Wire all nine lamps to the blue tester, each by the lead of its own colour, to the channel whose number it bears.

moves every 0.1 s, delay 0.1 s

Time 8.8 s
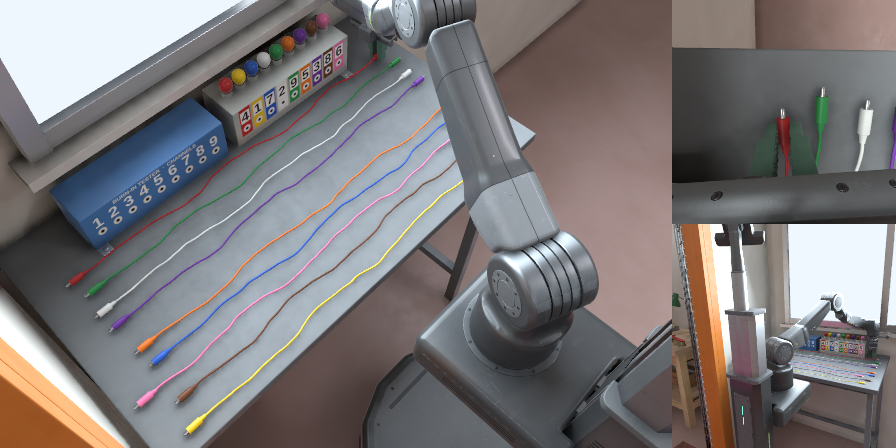C557 R527752529508599511581500442010e540649443

R488477477500481500500
R483477473500481500500
R479478470500481500500
R475481466499481500500
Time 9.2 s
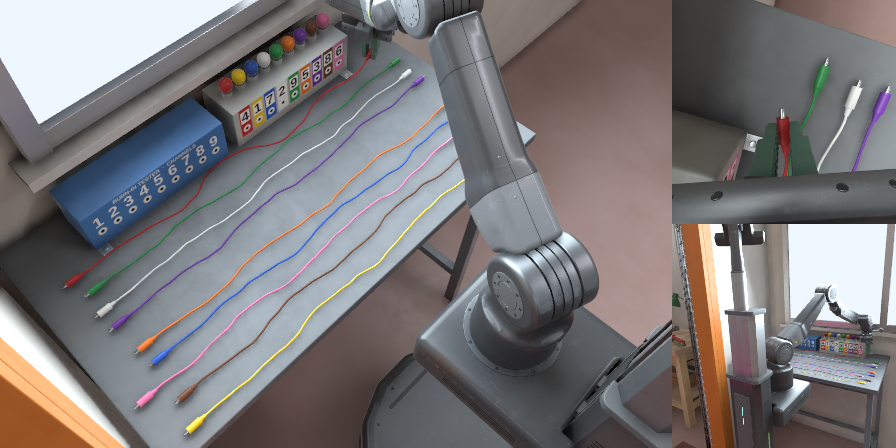C557 R522744520505599513593500464010e539640436

R470484464499481500500
R467488462500482500500
R464490460500482500500
R462492459500481500500
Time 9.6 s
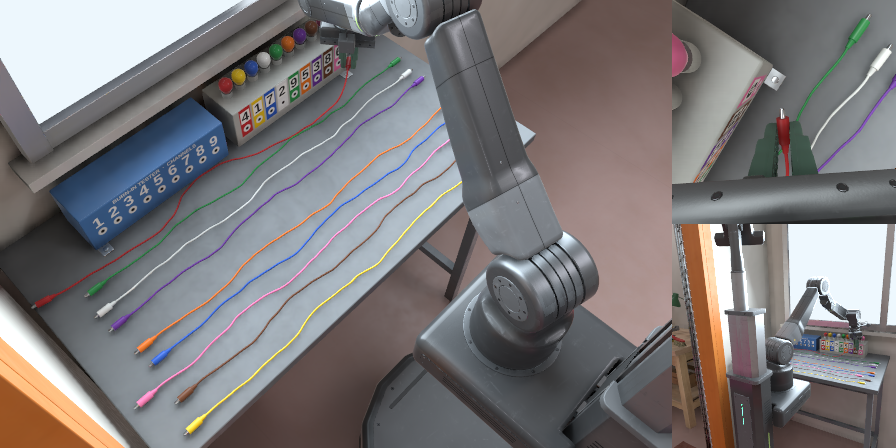C557 R506737503501599513600500494010e534628423

R462495460500481500500
R461497460500481500500
R461498461499481500500
R461499462499481500500
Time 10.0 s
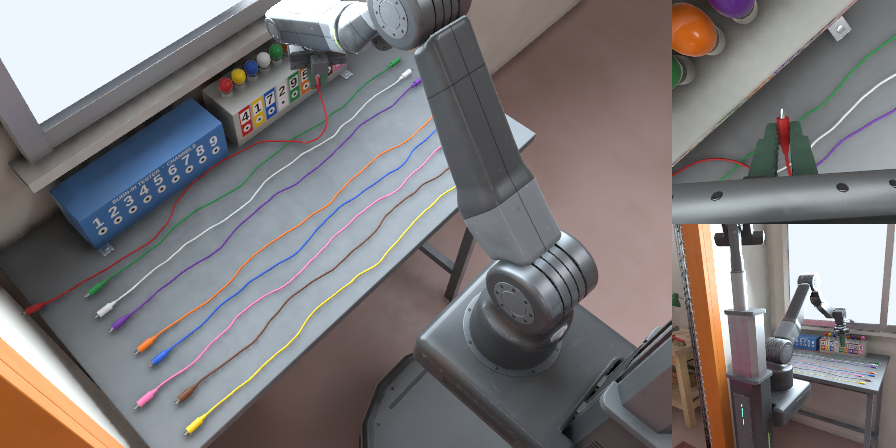C557 R492736488498599513598499519010e529625415

R462501463500481501500
R464504465500481501500
R467507468500481500500
R471513472499481500500
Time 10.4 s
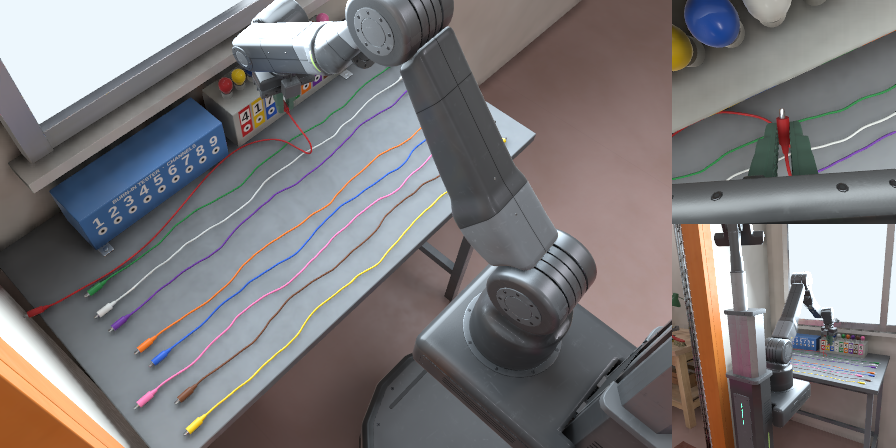C557 R474738472494599512587499549010e521624405

R475519476499481500500
R481522482500484501500
R488520488500488501500
R495514493500492500500
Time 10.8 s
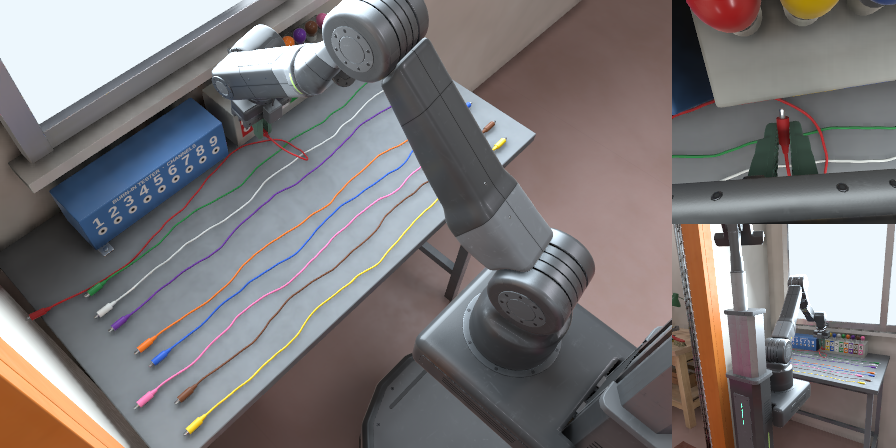C557 R465746464492599510574500567010e515627404

R499506498500496500500
hold
hold
hold
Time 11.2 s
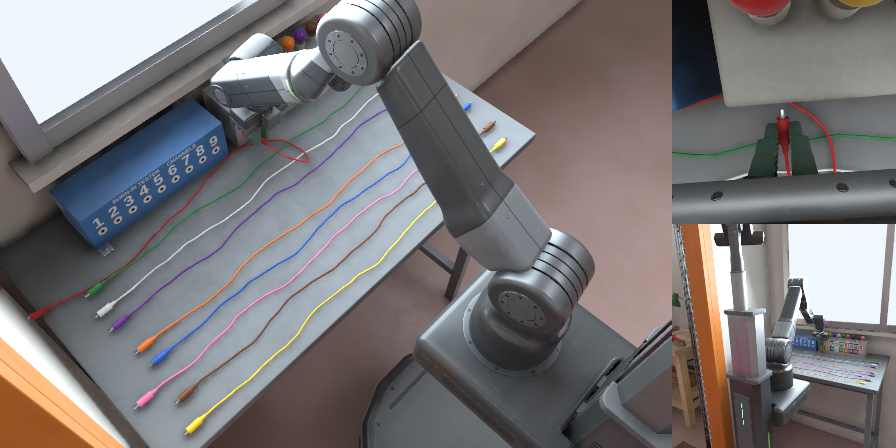C557 R464748463491599509570500571010e513629404

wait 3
R501500500
hold
R501499500
hold
hold
R498499501
R496499503
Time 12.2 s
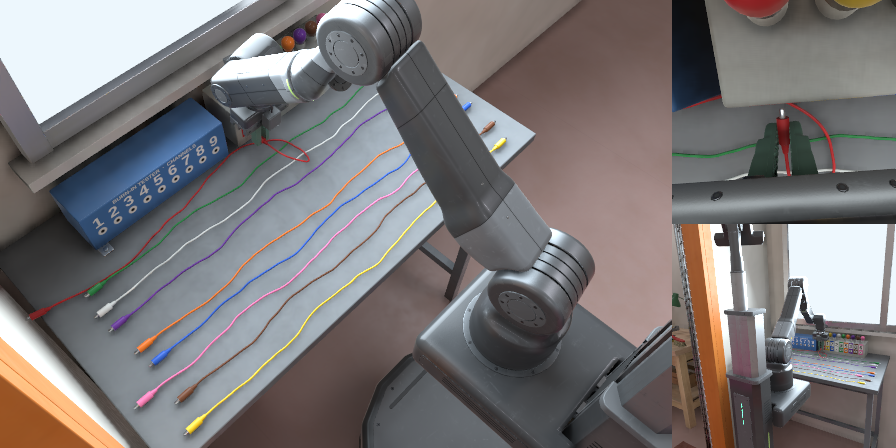C557 R464748463491599509571500571010e513629404

R495499505
R495499505
R496499505
R496499505
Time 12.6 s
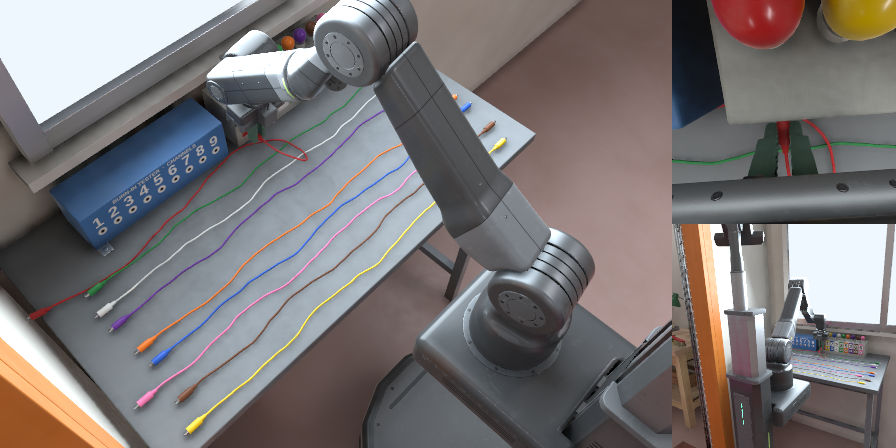C557 R462748465491599509571500571010e512630405

R495499505
R495499505
R493499507
R492500508
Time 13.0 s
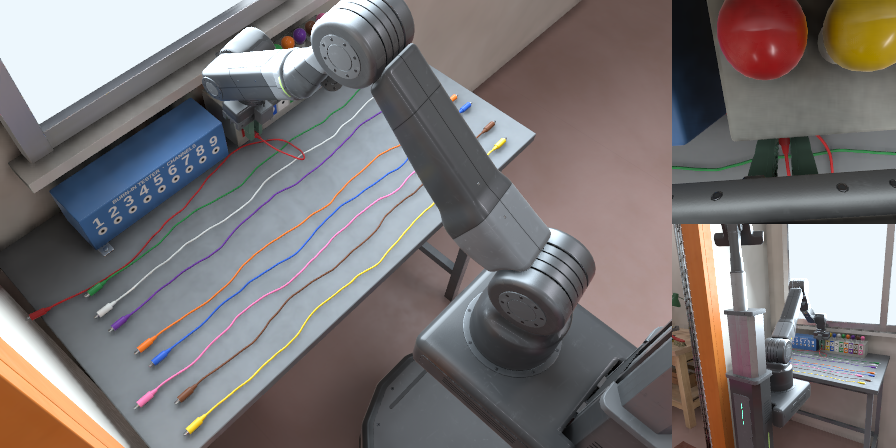C557 R460748467492599508571500571010e511633407

R494500507
hold
hold
R498499502
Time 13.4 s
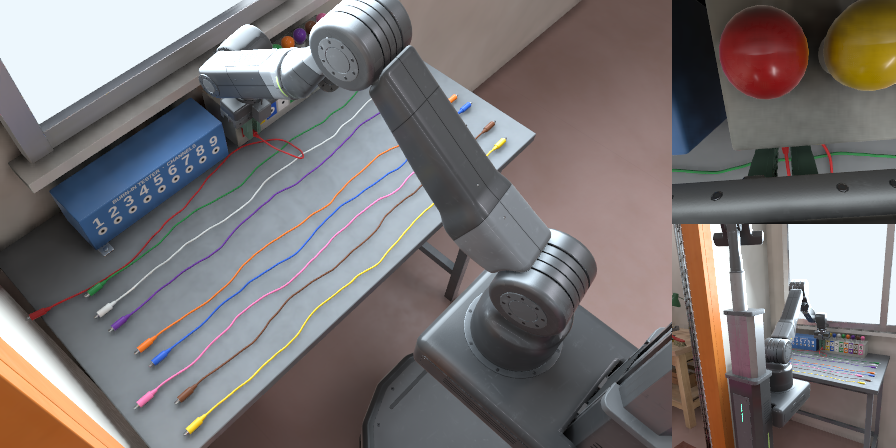C557 R460748468493599508571500571010e511633407

R501499499
R502499498
R502499498
hold
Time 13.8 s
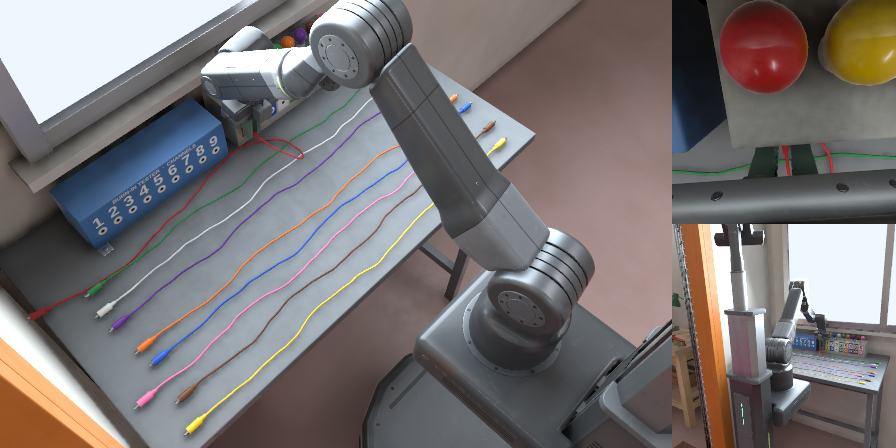C557 R460748468491599509571500571010e511632406

hold
R502499499500500500514
hold
hold
hold
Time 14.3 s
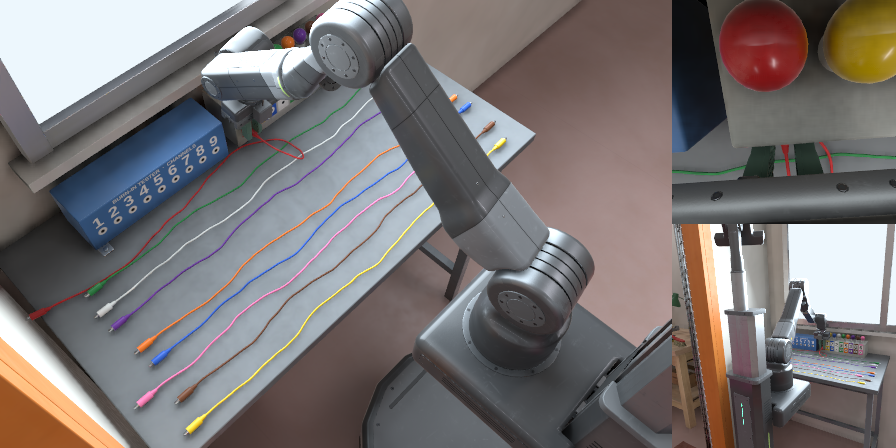C557 R460748468491599509571500571024e511632406

hold
hold
R500495496500498500500
R500486491500493500500
R496479484500488501500
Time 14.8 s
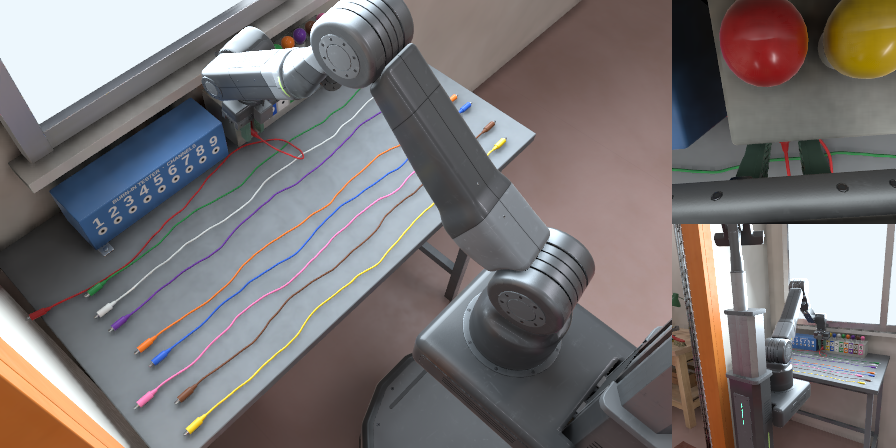C557 R460748467491599509570500572024e512631406

R490476477500484501500
R483479471501482500500
R477484466501481500500
R473490462500481501500
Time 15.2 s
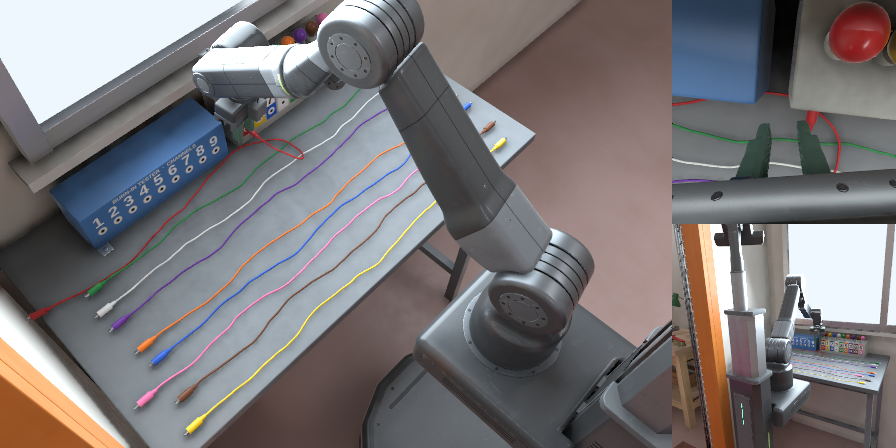C557 R456739458489599508553500585024e513625399

R470494460499481501500
R468498459500481500500
R466500458500481500500
R464500458500481501500
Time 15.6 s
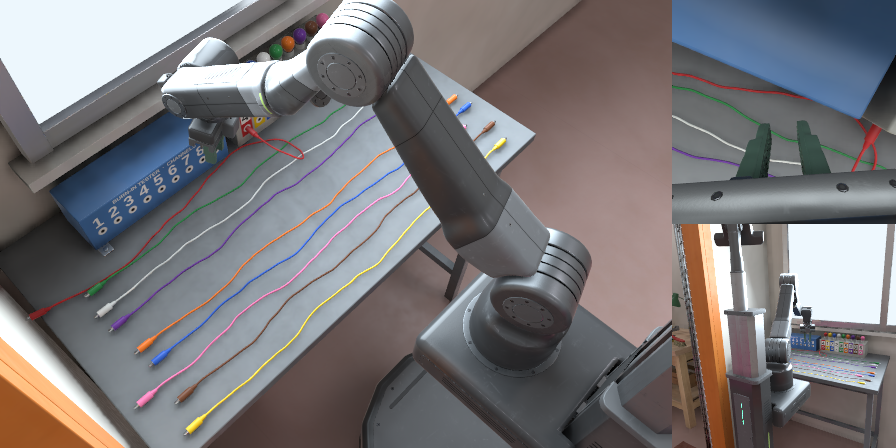C557 R443736442487599504527500596024e509625391

R464500459500481501500
R464501459500481501500
R463502459499481501500
R463501460499481501500
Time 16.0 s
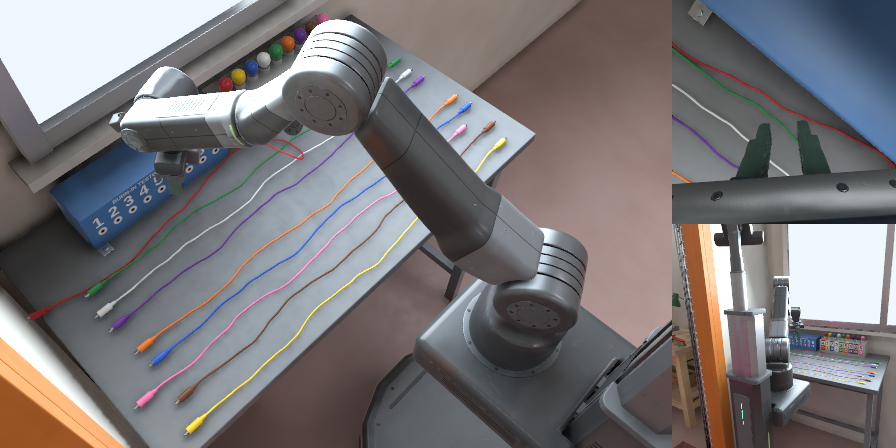C557 R427737424485599501499499600024e502628383

R463502461499481501500
R462502461500481501500
R462503462500481501500
R463504465499481501500
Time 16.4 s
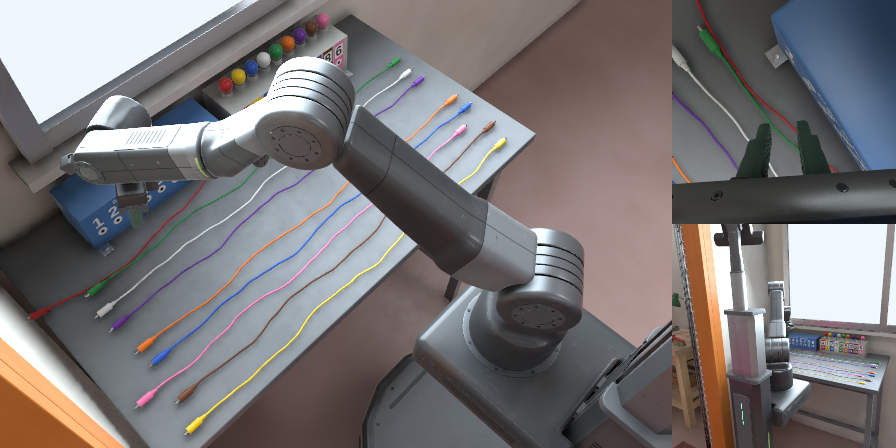C557 R410738407485599496470500596024e493636375

R465505468499481501500
R467507472499481501500
R470508476500481501500
R475509482500483501500
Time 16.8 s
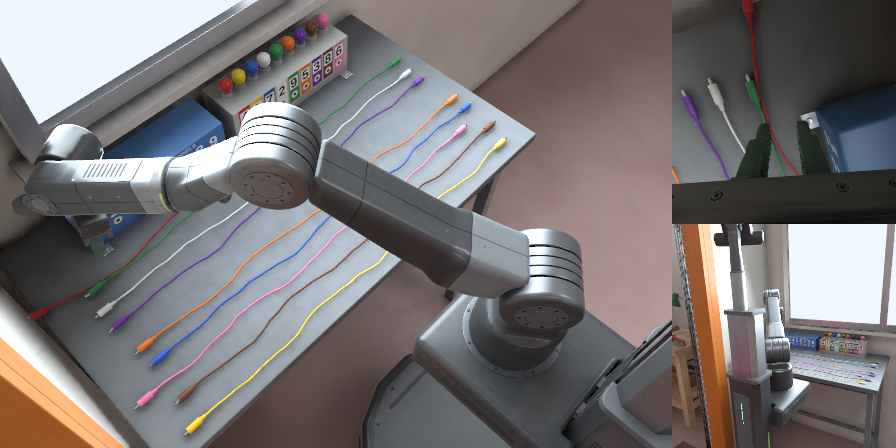C557 R394741393487599491445500583024e484649370

R480508487499487501500
R488505492499492501500
hold
hold
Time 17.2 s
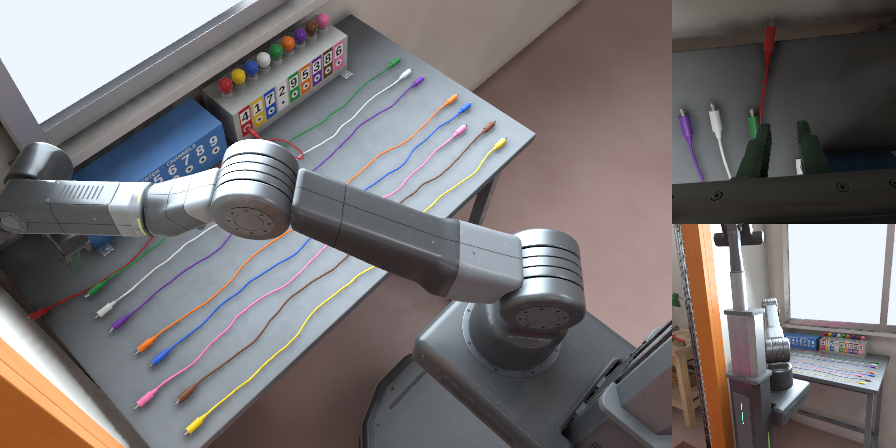C557 R385744387488599488429500571024e478661368

hold
hold
hold
R495501490499500501500
R488503480497501503500
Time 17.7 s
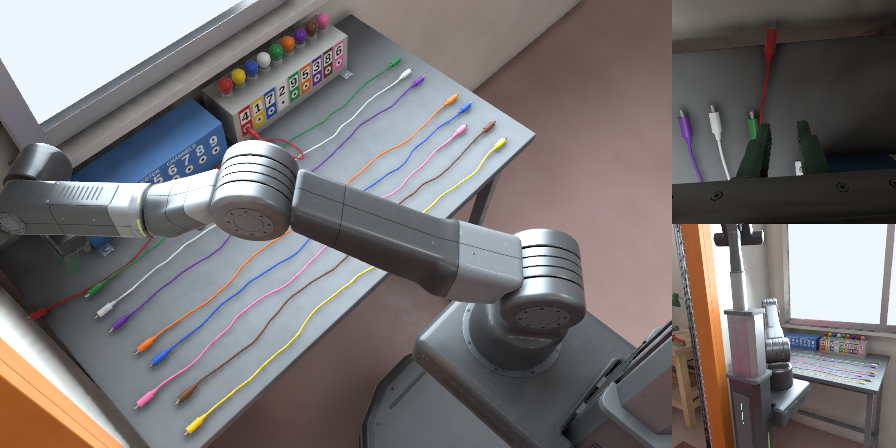C557 R384744387488598487429500570024e477662367

R483509474496501504500
R482513475495501505500
R482518477495501506500
R483518479495501506500
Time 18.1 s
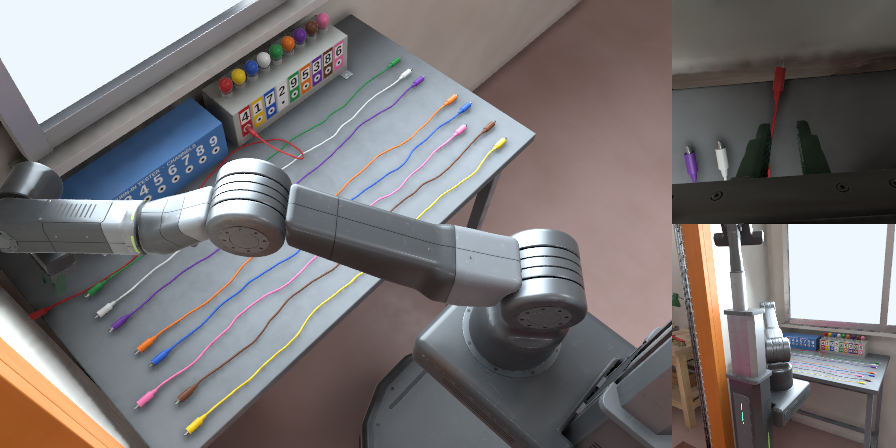C557 R378748377483597483430500571024e475667364

R488515484496501505500
R492510489497501503500
R495505494498501502500
R498503497499500501500
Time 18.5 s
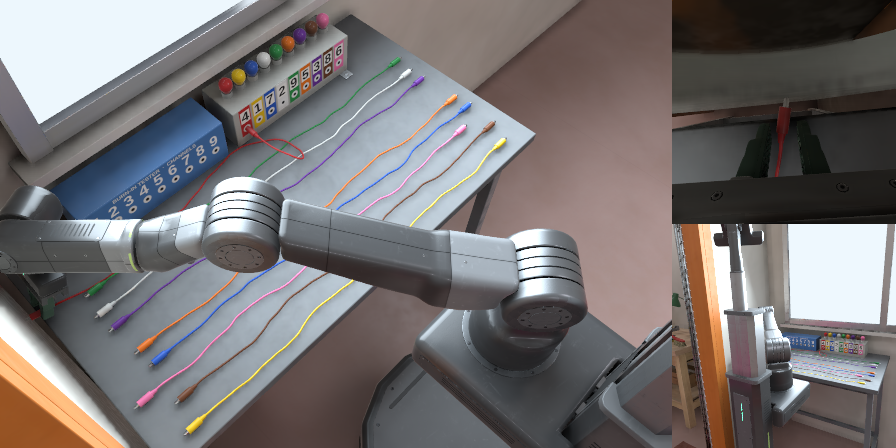C557 R371755371476594477431500572024e473674362

R500501499
hold
hold
R501499500500500500475
hold
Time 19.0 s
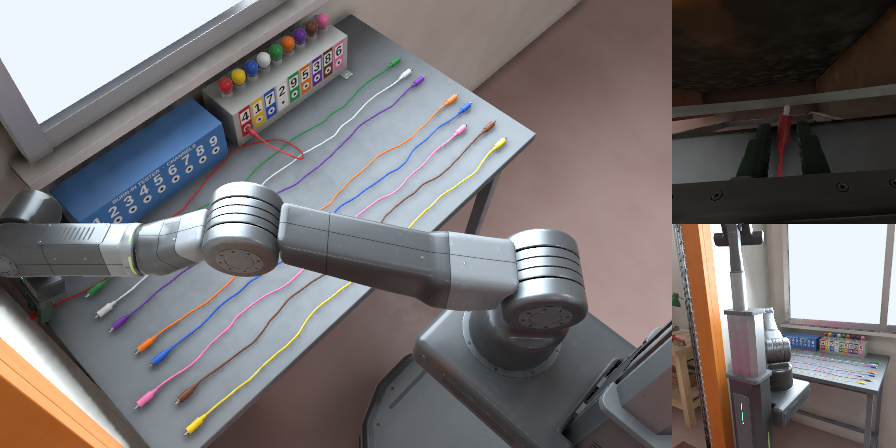C557 R371756370476594477431500572024e472676362

hold
hold
hold
hold
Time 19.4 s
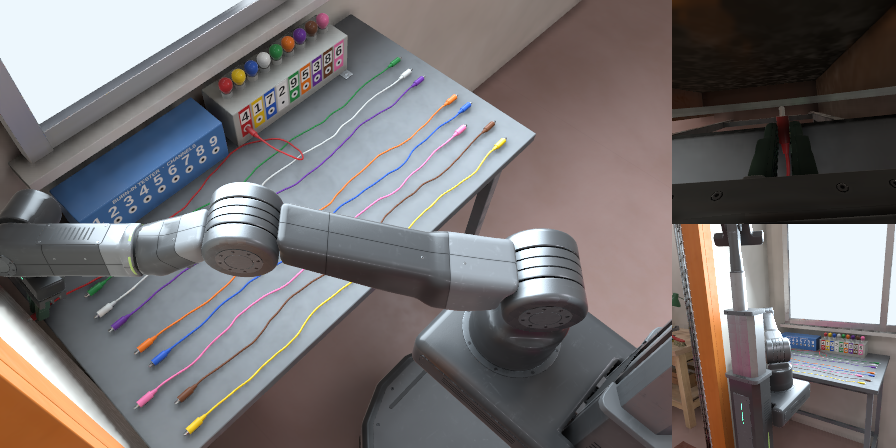C557 R370756370476594477431500572010e472676362

R503497501500502500500
R506494504500507500500
R508489507500512501500
R511485510500516501500
R514483512500518500500
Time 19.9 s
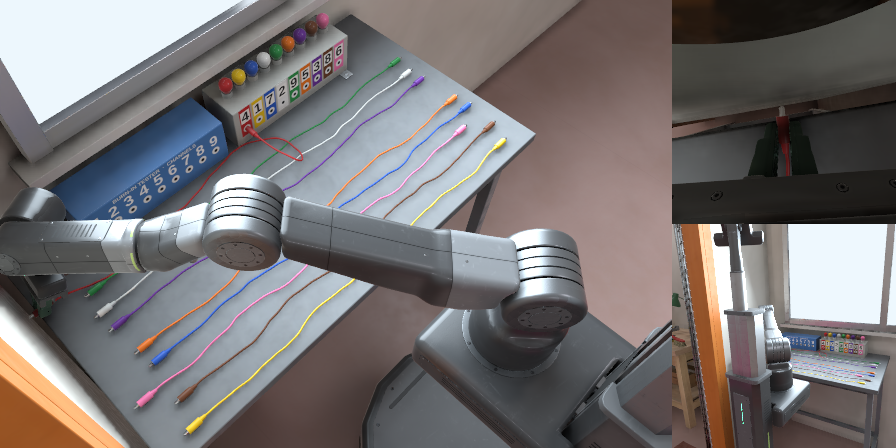C557 R373754372472594480440500580010e475666362

R516482514500519500500
R518481516500519500500
R519481519500518500500
R521481521500518500500
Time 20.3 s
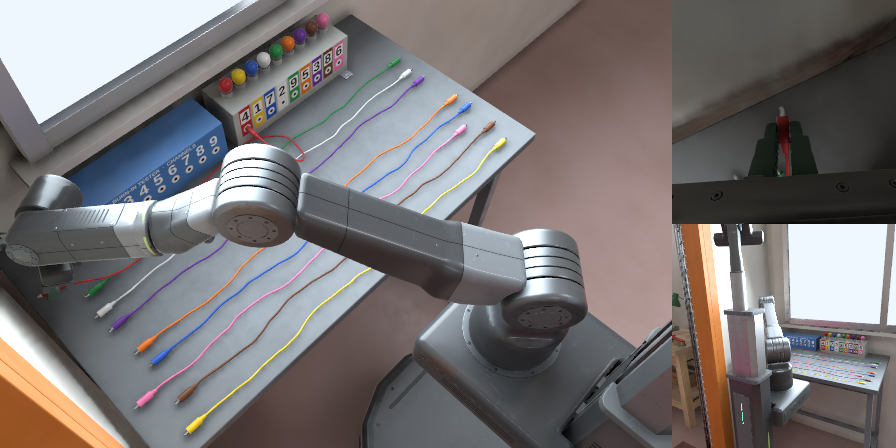C557 R378747377468594487462500592010e480655363

R523482522500519500500
R525484523500519499500
R526487525500518499500
R527489527501518500500
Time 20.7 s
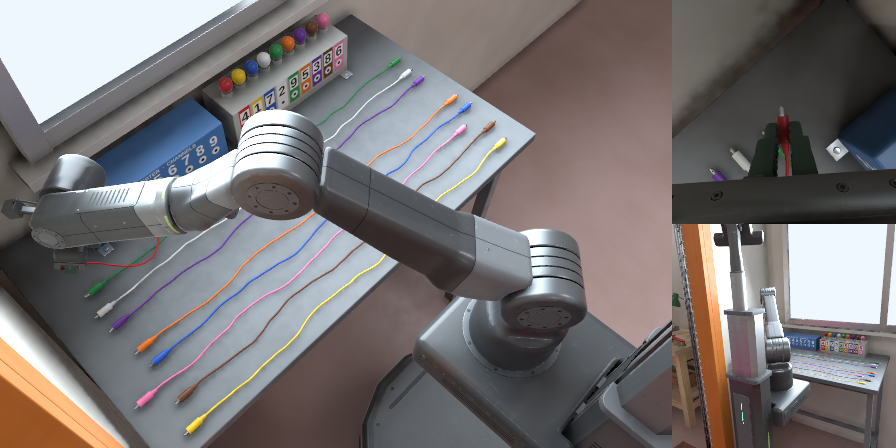C557 R388740386466594496489500599010e487643365

R528490528501519500500
R528492528500519500500
R528495528500518500500
R528498527500518500500
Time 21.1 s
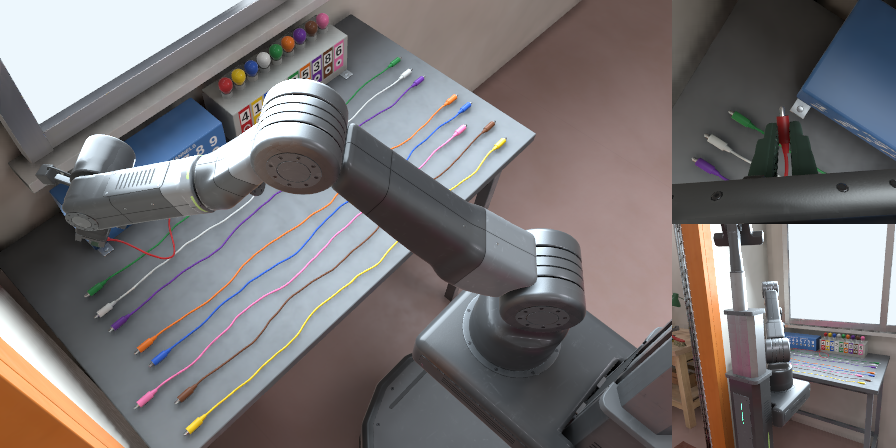C557 R399736398466594506516500599010e494634368

R527500527500519500500
R525503525500519500500
R523506523501519500500
R521512521501519500500
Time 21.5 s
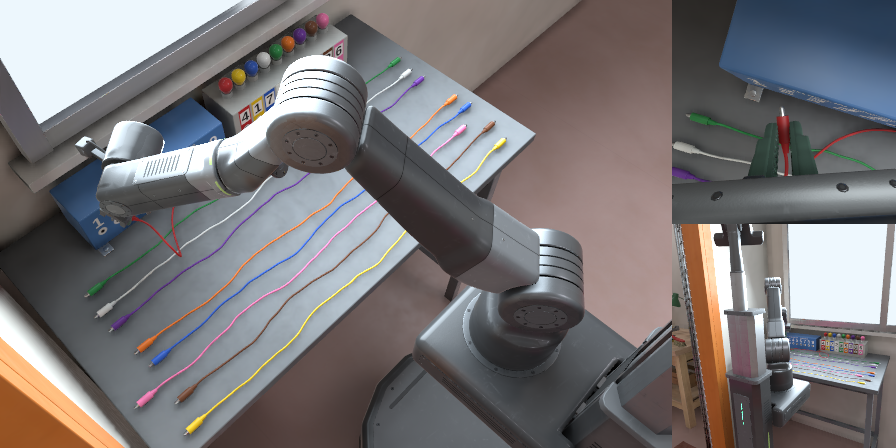C557 R411737411470594515546500589010e499629372

R519518518500518500500
R515521514500516500500
R511520510500513500500
R507514505500508500500
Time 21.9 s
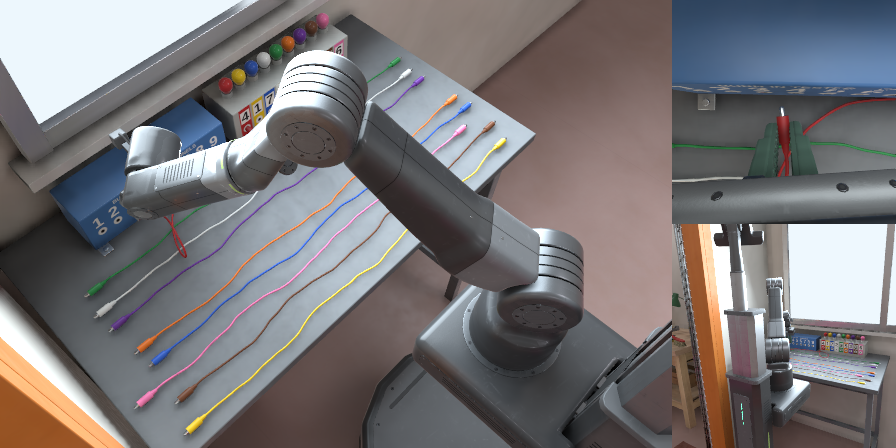C557 R418744417474594522565500576010e498630374

R503505502500504500500
hold
R501499500
hold
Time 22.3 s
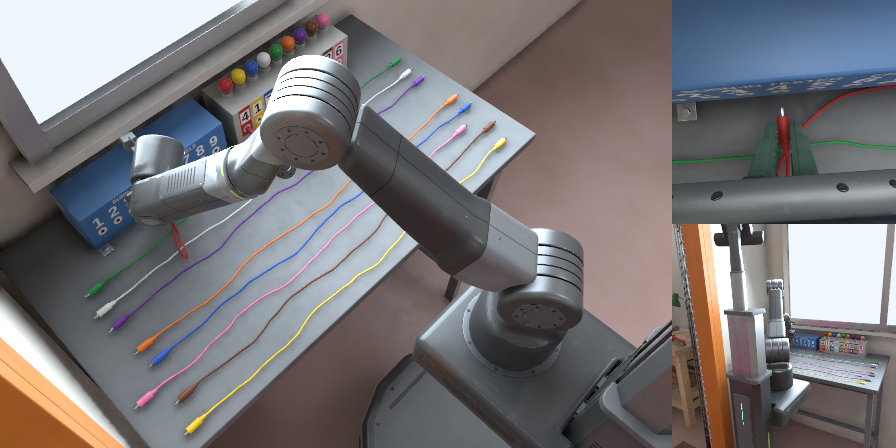C557 R419748419476594524571500571010e496632374

hold
R499499502
R497499504
R496499505
R496498505
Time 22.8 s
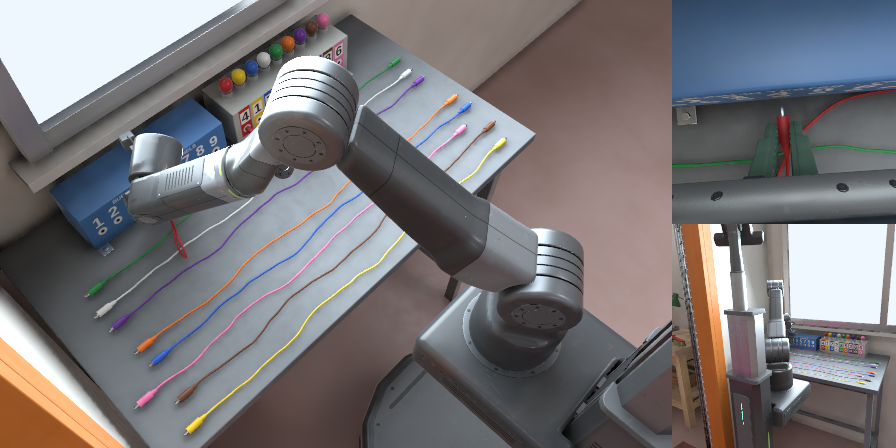C557 R418748420476594524571500571010e496633375

R496498504
R496499504
R497500505
R495499506
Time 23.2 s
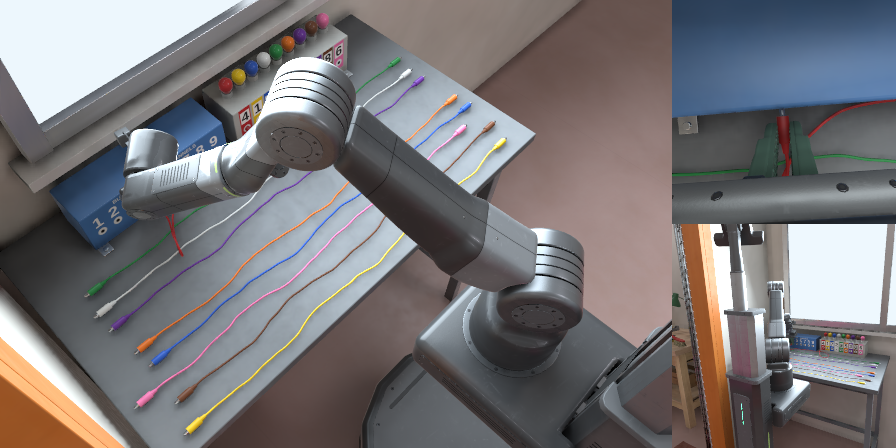C557 R416748422476594524571500571010e495635376

R494499507
R492499509
hold
hold
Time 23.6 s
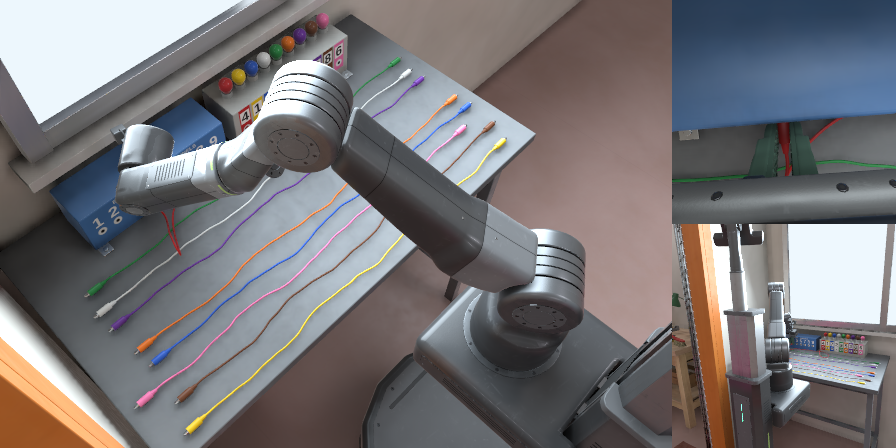C557 R415748423478595523571499571010e493636377

R498499502
R502499499
hold
R503499499
